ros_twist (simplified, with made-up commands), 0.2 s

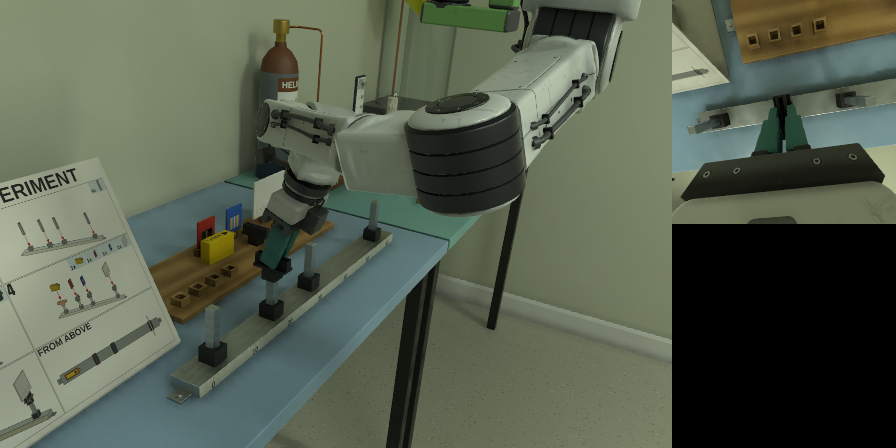R 678 158 127, 35 0 -94, 1 -100 0, 12. Base. Camera 209 901 541, 41 -83 -37, -88 -47 8

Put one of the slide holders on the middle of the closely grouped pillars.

twist: {linear: {x: 0.000, y: 0.000, z: 0.000}, angular: {x: 0.00, y: 0.00, z: 0.00}}
gripper: {position: 0.022}
cmd_vel: {linear: {x: 0.000, y: 0.000}, angular: {z: 0.00}}
